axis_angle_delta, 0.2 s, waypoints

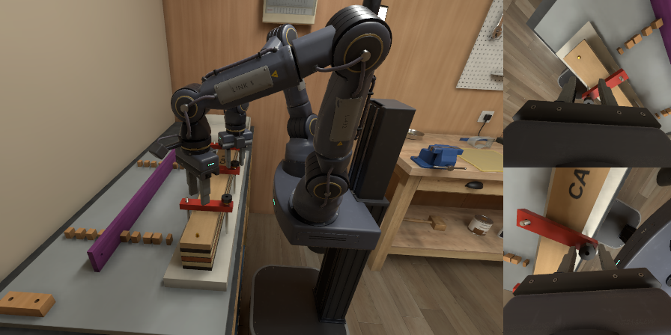R 330 0 189, 0 0 -100, -87 -50 0, 42. L 388 298 250, 0 0 -100, 72 -69 0, 42. Base. Camera 255 778 590, 2 -88 -47, -100 -4 4

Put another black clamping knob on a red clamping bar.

right position: 0.2 -0.3 1.9; rotation: -0.60 0.80 0.00 0.1; gripper: 4.6
left position: 0.0 0.0 0.0
base: 0.0 0.0 0.0
